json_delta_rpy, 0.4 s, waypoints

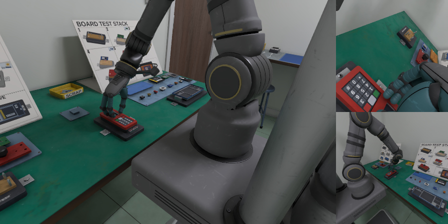R 368 60 50, 0 0 -100, -1 100 0, 18, tips 13 25 104, 18 54 105, 3 57 105. Base. Camera -38 381 341, 49 -72 -49, -80 -60 9

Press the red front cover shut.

{"arm": {"position": {"x": 0.1, "y": -0.5, "z": -5.4}, "grip": 0.31, "thumb": {"thumb_x": 0.2, "thumb_y": -3.9, "thumb_z": 1.4}, "index": {"index_x": -0.3, "index_y": 4.3, "index_z": 1.3}, "middle": {"middle_x": 0.3, "middle_y": 1.5, "middle_z": 0.6}}, "base": {"forward": 0.1, "left": 0.0, "turn_left": 0.0}}
